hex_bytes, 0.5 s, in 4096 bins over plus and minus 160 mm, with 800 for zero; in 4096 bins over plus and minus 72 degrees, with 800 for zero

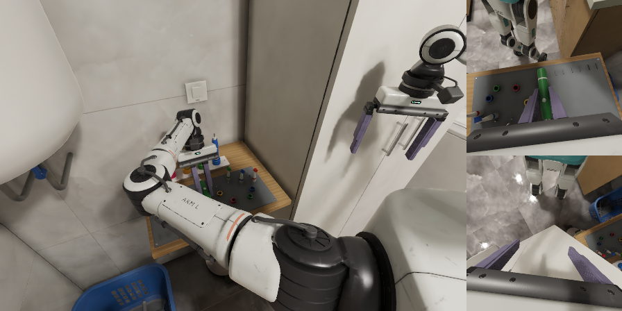R 396 361 452, 0 100 0, -98 0 21, 128. L -98 579 491, 17 90 -39, -92 0 -40, 24. Base. Camera 631, 0 64 77, 100 0 0

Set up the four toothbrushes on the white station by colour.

80080080080080080000084A7C24E28105B9835FE0800800800
